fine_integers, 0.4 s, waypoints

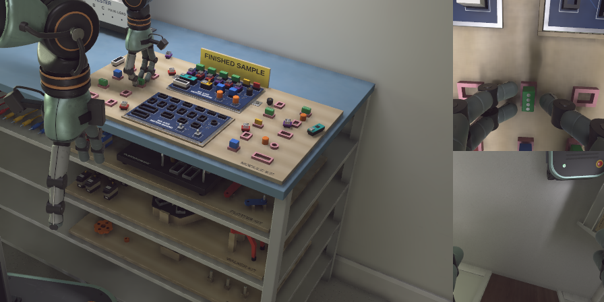R 327 -369 1069, 0 0 -100, 0 100 0, 126, tips 0 -75 146, 12 74 147, -12 74 147. L 216 432 818, 0 0 -100, -38 -92 0, 21, tips 0 20 146, 12 -18 146, -12 -18 146. Base. Camera 586 -1018 1584, -7 83 -55, 99 13 6
32743,-36905,106919,0,-31401,-23,12610,0,-7489,14558,1151,7363,14674,-1152,7363,14674,21551,43179,81844,-30778,6103,45,2112,0,1981,14558,1151,-1840,14620,-1152,-1841,14620,0,0,0

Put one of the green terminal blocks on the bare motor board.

32757,-36869,106924,1,-31404,-13,12610,0,-7487,14560,1151,7360,14675,-1152,7360,14675,21651,43152,81928,-30859,6184,40,1461,0,1481,14558,1152,-1440,14620,-1152,-1441,14620,-11,-1,-3
